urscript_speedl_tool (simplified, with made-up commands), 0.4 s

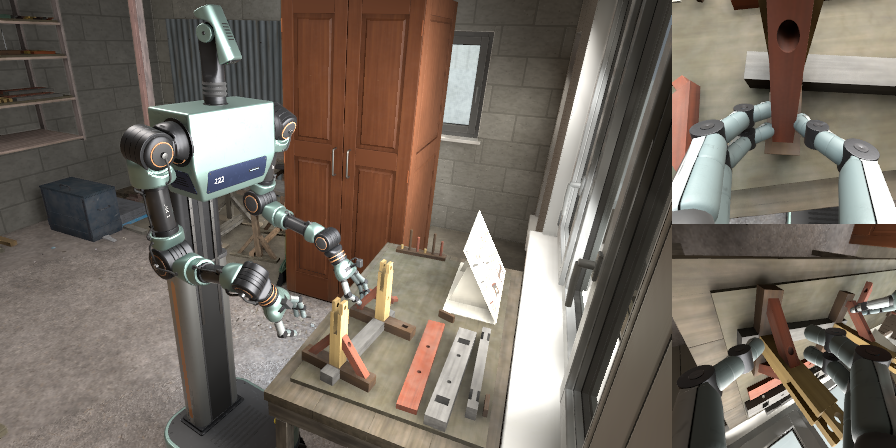R -90 732 989, 42 81 41, 24 -53 81, 38, tips 0 -28 146, 12 28 147, -12 27 147. L 109 827 1260, 51 80 -31, -54 3 -84, 17, tips 0 17 144, 12 -17 146, -12 -17 146. Base. Camera 915, 1 40 92, 100 -3 0

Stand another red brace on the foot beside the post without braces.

right: speedl(in_tool([0.000, 0.000, 0.000, 0.00, 0.00, 0.00]), a=5)
right: rq_move(177)
right: set_thumb([0.000, 0.000, 0.000])
right: set_index([0.000, 0.000, 0.000])
right: set_middle([0.000, 0.000, 0.000])
left: speedl(in_tool([-0.019, 0.000, 0.027, 0.00, -0.03, 0.00]), a=5)
left: rq_move(251)
left: set_thumb([0.000, 0.000, 0.000])
left: set_index([0.000, 0.000, 0.000])
left: set_middle([0.000, 0.000, 0.000])
set_base([0.000, 0.000, 0.000])
